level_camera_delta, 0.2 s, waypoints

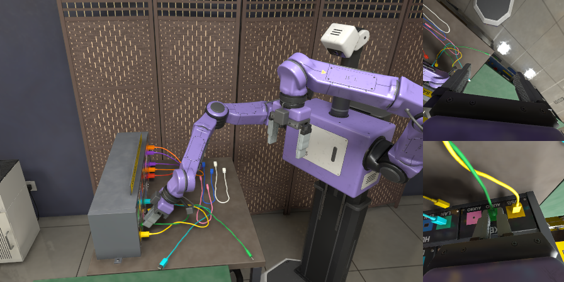R -212 760 858, -61 79 -6, 11 0 -99, 19. L 215 411 778, 0 100 0, 59 0 -81, 94. Camera 821, 1 46 89, 100 -1 0

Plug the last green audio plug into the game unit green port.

R512490501 L499500500
